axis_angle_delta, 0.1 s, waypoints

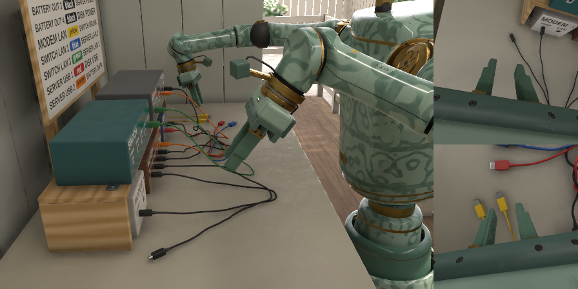R 570 -388 901, -28 5 -96, 17 99 0, 31. L 482 405 1041, 58 0 -82, 0 -100 0, 30. Base. Camera 508 1023 1324, 0 -92 -39, -100 1 -2

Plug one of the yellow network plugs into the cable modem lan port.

right position: 0.0 -0.4 -1.3; rotation: -0.10 -0.20 0.98 3.9
left position: 0.0 0.0 0.0
base: 0.0 0.0 0.0
